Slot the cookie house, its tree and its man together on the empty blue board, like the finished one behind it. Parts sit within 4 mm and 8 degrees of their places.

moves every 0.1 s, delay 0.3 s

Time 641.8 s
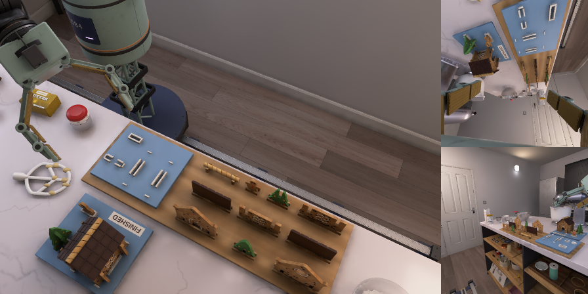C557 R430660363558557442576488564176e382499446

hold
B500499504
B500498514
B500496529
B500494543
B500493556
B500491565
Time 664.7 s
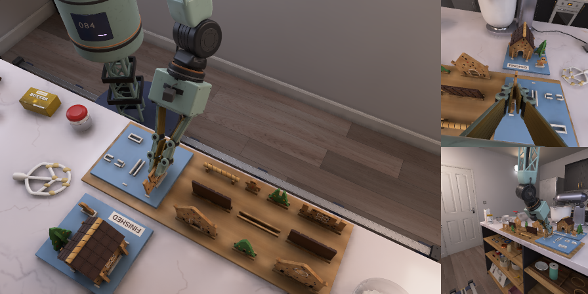C557 R457701367468575442412500548006e459527449

R500502499499500501500
R500503500497500502500
R501504501496500502500
R501503502497500502500
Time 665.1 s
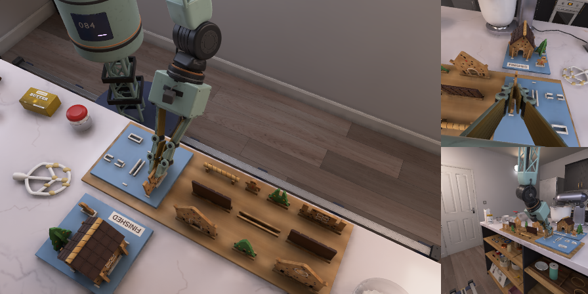C557 R457702367468575442412500548007e459528448

R501501501498500501500
hold
hold
R500501500500500500519
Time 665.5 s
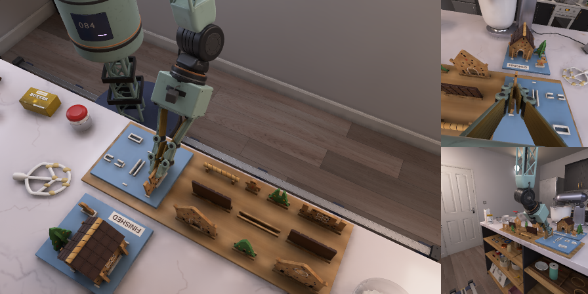C557 R457703367466572439412499548007e462530448

hold
hold
hold
R500499500
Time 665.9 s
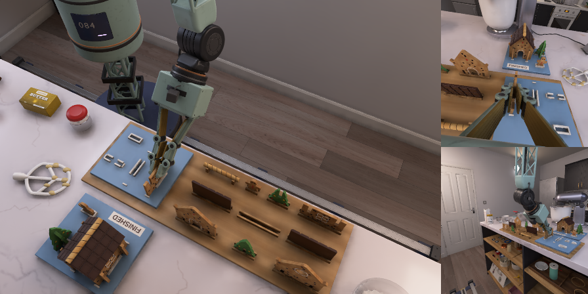C557 R457703367466571438412500548013e463531448

R500492500
R500484500
R500476501
R500473500
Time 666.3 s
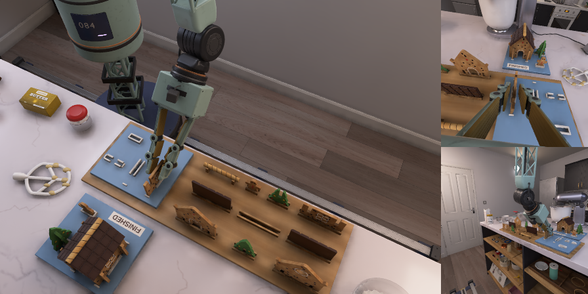C557 R457703367466571438412500548026e463531448

R506471498501498500500
R515470495500494500500
R528475491500488500500
R538482488499483500500
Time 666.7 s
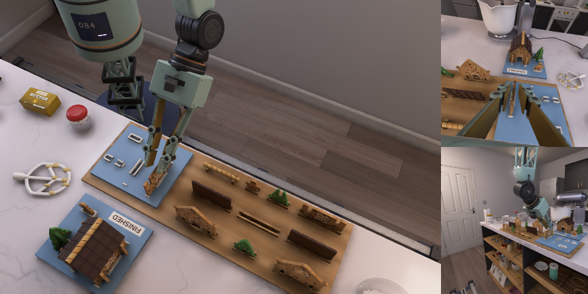C557 R458693367467571438412500547026e459524452

R544489486499480500500
R545494486499480499500
R545497486499479499500
R545499486499479499500
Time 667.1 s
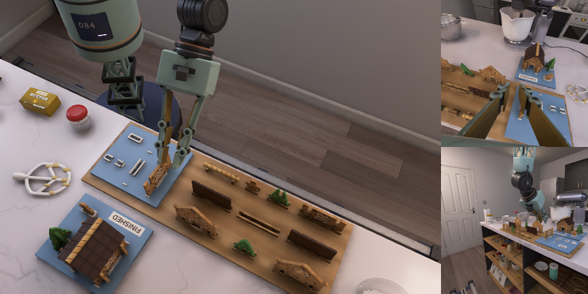C557 R470684363478571433405499531026e456517457

R545500487499479498500
R545500487499479498500
R545502486499478498500
R545503486500478498500
